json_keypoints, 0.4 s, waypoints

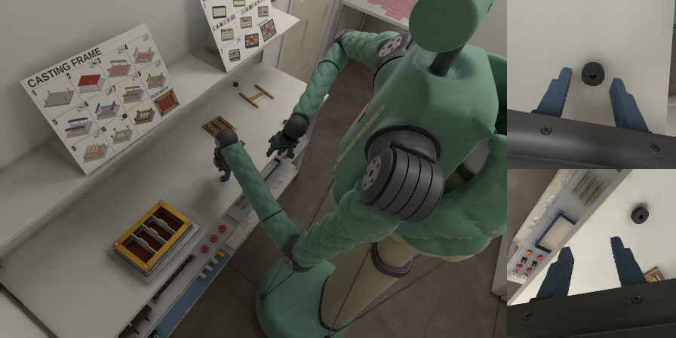R 386 -254 932, 28 -8 -96, 76 63 17, 45. L 564 -121 863, 0 1 -100, -73 69 1, 46. Base. Camera 308 741 2027, 10 -62 -78, -95 -29 12
{"right": {"points": [352.0, -244.5, 1047.1, 361.1, -274.8, 926.9, 410.3, -234.2, 937.8]}, "left": {"points": [564.1, -121.9, 982.6, 539.9, -98.4, 862.9, 587.7, -143.6, 862.4]}, "base": [0.0, 0.0, 0.000]}

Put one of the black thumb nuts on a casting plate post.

{"right": {"points": [351.9, -244.5, 1047.1, 361.0, -274.7, 926.9, 410.2, -234.1, 937.8]}, "left": {"points": [562.3, -119.4, 960.3, 538.6, -97.1, 840.3, 586.4, -142.3, 840.4]}, "base": [0.0, 0.1, 0.000]}
